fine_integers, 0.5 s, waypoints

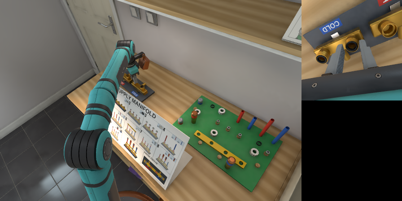R 613 538 83, 0 0 -100, 19 98 0, 30. Base. Camera 269 -177 833, 32 54 -78, 76 -64 -13
61318,53754,8326,2997,31258,13,3036,0,0,0

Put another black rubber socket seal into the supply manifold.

63321,49851,9956,3403,31225,-12,3336,-1,-3,0
